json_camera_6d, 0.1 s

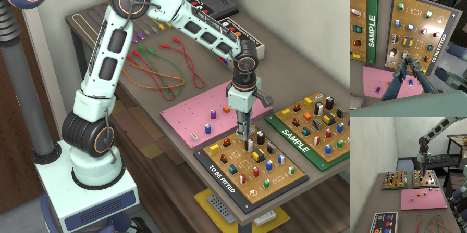R 205 44 1729, 7 72 69, -50 62 -60, 15. Camera 1312, -7 -73 -68
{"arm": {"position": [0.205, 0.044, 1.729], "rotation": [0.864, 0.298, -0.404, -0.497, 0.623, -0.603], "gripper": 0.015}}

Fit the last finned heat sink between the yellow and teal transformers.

{"arm": {"position": [0.204, 0.073, 1.698], "rotation": [0.630, 0.493, -0.600, -0.773, 0.474, -0.422], "gripper": 0.009}}
